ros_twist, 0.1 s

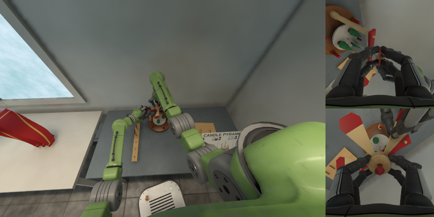R 626 -163 231, 2 -2 -100, 83 55 1, 34, tips 18 -26 145, 18 25 145, -18 25 146, -18 -24 145. L 617 -75 228, 56 -74 -37, 50 -5 86, 0, tips 18 7 146, 18 -6 146, -18 -7 146, -18 7 146. Base. Camera 107 -24 862, 60 -20 -78, -31 -95 0

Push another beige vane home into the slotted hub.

right_twist: {linear: {x: 0.002, y: -0.011, z: 0.000}, angular: {x: -0.04, y: 0.00, z: -0.01}}
right_gripper: {position: 0.019}
right_thumb: {thumb_x: 0.000, thumb_y: 0.000, thumb_z: 0.000}
right_index: {index_x: 0.000, index_y: 0.000, index_z: 0.000}
right_middle: {middle_x: 0.000, middle_y: 0.000, middle_z: 0.000}
right_ring: {ring_x: 0.000, ring_y: 0.000, ring_z: 0.000}
left_twist: {linear: {x: 0.000, y: 0.015, z: -0.002}, angular: {x: 0.00, y: 0.00, z: 0.00}}
left_gripper: {position: 0.000}
left_thumb: {thumb_x: 0.000, thumb_y: 0.000, thumb_z: 0.000}
left_index: {index_x: 0.000, index_y: 0.000, index_z: 0.000}
left_middle: {middle_x: 0.000, middle_y: 0.000, middle_z: 0.000}
left_ring: {ring_x: 0.000, ring_y: 0.000, ring_z: 0.000}
cmd_vel: {linear: {x: 0.000, y: 0.000}, angular: {z: 0.00}}
